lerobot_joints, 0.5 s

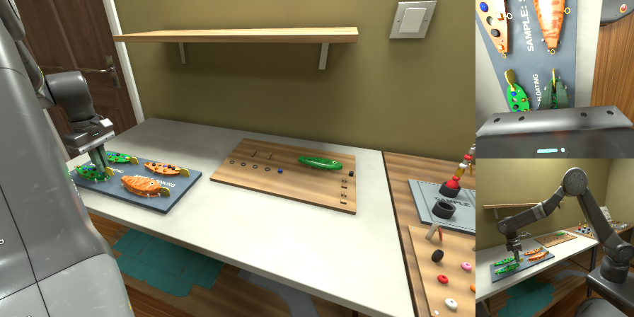R joints -58 45 65 0 70 147, 431 465 61, 0 0 -100, -100 0 0, 7. Torso joints 338. Base. Camera 67 -121 421, 78 34 -53, 38 -93 -3
{"j1.pos": -57.6, "j2.pos": 45.2, "j3.pos": 65.1, "j4.pos": 0.2, "j5.pos": 69.7, "j6.pos": 147.2, "grip.pos": 6, "t1.pos": 337.8, "forward.pos": 0.0, "left.pos": 0.0, "turn_left.pos": 0.0}

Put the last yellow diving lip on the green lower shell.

{"j1.pos": -57.6, "j2.pos": 46.0, "j3.pos": 65.9, "j4.pos": 0.2, "j5.pos": 68.0, "j6.pos": 147.2, "grip.pos": 0, "t1.pos": 337.8, "forward.pos": -0.1, "left.pos": 0.0, "turn_left.pos": 0.0}
